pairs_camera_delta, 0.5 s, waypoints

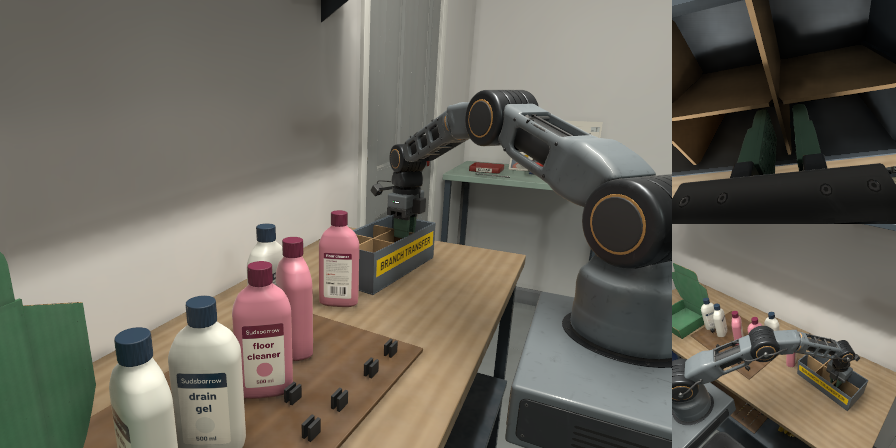R 175 20 1215, 0 96 28, 60 -22 77, 20. Base. Camera 456, 0 -96 -28

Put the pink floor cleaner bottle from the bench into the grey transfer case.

position x=-98 y=-91 z=-121 rotation rx=-0.1 ry=+18.0 rz=+5.6 grip=+40 | base forward=+0 left=+0 turn_left=+0.0
